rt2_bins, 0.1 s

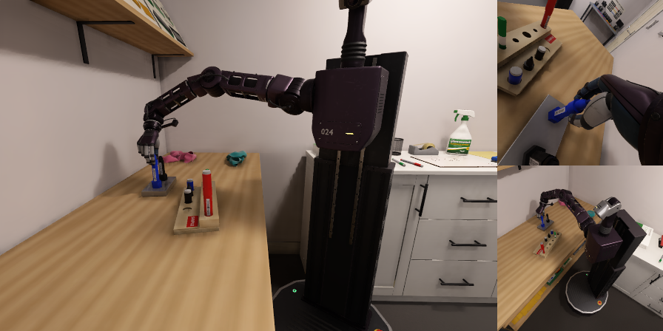R 338 -600 927, 0 -1 -100, 80 60 -1, 23, tips 13 21 104, 20 58 105, 5 56 105, -8 34 56, -18 33 50. Base. Camera 806 192 1146, -77 -58 -27, -60 80 0

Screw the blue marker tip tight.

0 129 129 127 128 128 116 241 129 132 127 127 126 128 128 127 128 128 128 127 128 128 127 128 128 128
